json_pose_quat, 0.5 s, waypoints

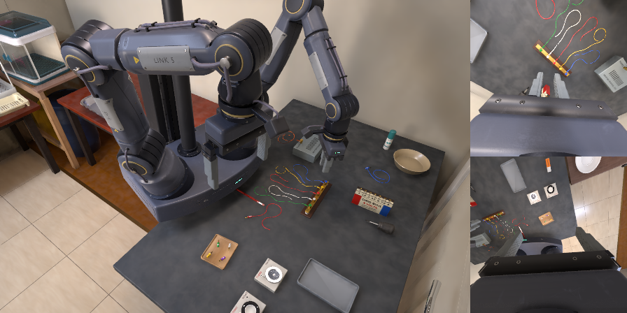R 416 -150 485, 0 0 -100, 0 -100 0, 110. L 368 264 198, -1 0 -100, -80 61 1, 22. Base. Camera 723 -421 882, -56 48 -67, 64 77 1
{"right": {"position": [0.416, -0.150, 0.485], "rotation": [0.000, 1.000, 0.000, -0.001], "gripper": 0.110}, "left": {"position": [0.368, 0.264, 0.198], "rotation": [0.003, 0.444, -0.896, -0.003], "gripper": 0.022}, "base": [0.000, 0.000, 0.000]}

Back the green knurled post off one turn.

{"right": {"position": [0.416, -0.149, 0.485], "rotation": [0.001, 1.000, 0.000, -0.001]}, "left": {"position": [0.370, 0.242, 0.135], "rotation": [-0.002, 0.071, -0.997, 0.000]}}
